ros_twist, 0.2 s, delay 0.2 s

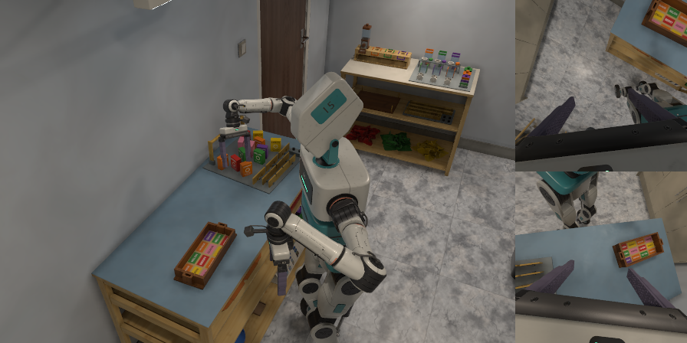R 382 -353 280, 0 43 -90, 83 51 24, 128. L 330 399 376, 0 0 -100, 0 -100 0, 128. Base. Camera 498 1281 1481, -10 -79 -61, -99 15 -2

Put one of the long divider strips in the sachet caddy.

right_twist: {linear: {x: -0.165, y: -0.183, z: -0.116}, angular: {x: -0.13, y: 0.25, z: -1.01}}
right_gripper: {position: 0.128}
left_twist: {linear: {x: 0.000, y: 0.000, z: 0.000}, angular: {x: 0.00, y: 0.00, z: 0.00}}
left_gripper: {position: 0.128}
cmd_vel: {linear: {x: 0.000, y: 0.000}, angular: {z: 0.00}}
